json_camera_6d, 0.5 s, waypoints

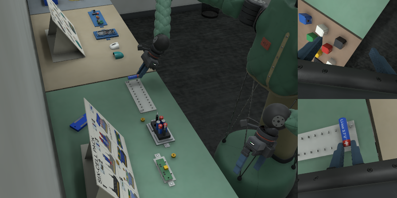R -48 -132 1803, -54 75 38, -33 -60 72, 17. L 338 237 1153, -34 87 36, 77 3 64, 110. Base. Camera 1886, 2 -77 -64
{"right": {"position": [-0.048, -0.132, 1.803], "rotation": [-0.771, -0.268, -0.578, -0.333, -0.603, 0.725], "gripper": 0.017}, "left": {"position": [0.338, 0.237, 1.153], "rotation": [-0.544, -0.498, 0.675, 0.766, 0.032, 0.642], "gripper": 0.110}, "base": [0.000, 0.000, 0.000]}

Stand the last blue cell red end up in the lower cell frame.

{"right": {"position": [-0.032, -0.173, 1.673], "rotation": [-0.949, -0.091, -0.300, -0.218, -0.497, 0.840], "gripper": 0.000}, "left": {"position": [0.338, 0.237, 1.152], "rotation": [-0.545, -0.499, 0.674, 0.766, 0.032, 0.642], "gripper": 0.110}, "base": [0.000, 0.000, 0.001]}
